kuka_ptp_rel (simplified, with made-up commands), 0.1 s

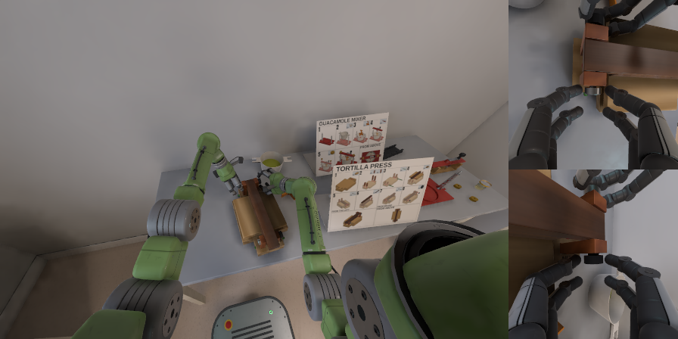R joints 12 -26 58 74 56 -75 -9, 603 -172 94, 72 38 -58, 61 6 79, 33, tips 19 -25 147, 18 25 147, -18 25 147, -18 -25 147. L joints -16 34 50 10 62 -120 66, 590 -41 93, -17 -33 -93, -97 -10 21, 31, tips 18 24 147, 18 -23 147, -18 -23 146, -18 23 146. Torso joints 734. Base. Camera 112 -18 730, 66 -15 -74, -22 -98 0

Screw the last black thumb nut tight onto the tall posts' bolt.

R: PTP_REL {A1 -0.07, A2 -0.11, A3 0.18, A4 0.00, A5 -0.25, A6 -0.12, A7 0.55}
R: GRIP(31.7)
R: SET_thumb({thumb_x -0.5, thumb_y 2.4, thumb_z 0.0})
R: SET_index({index_x 0.0, index_y -3.3, index_z 0.0})
R: SET_middle({middle_x 0.0, middle_y -2.3, middle_z -0.1})
R: SET_ring({ring_x 0.0, ring_y 2.6, ring_z 0.0})
L: PTP_REL {A1 -0.13, A2 0.00, A3 -0.04, A4 0.15, A5 -0.28, A6 0.02, A7 -0.17}
L: GRIP(29.8)
L: SET_thumb({thumb_x 0.0, thumb_y -2.5, thumb_z -0.5})
L: SET_index({index_x 0.0, index_y 2.4, index_z -0.5})
L: SET_middle({middle_x 0.0, middle_y 2.2, middle_z 0.0})
L: SET_ring({ring_x 0.0, ring_y -2.0, ring_z -0.1})
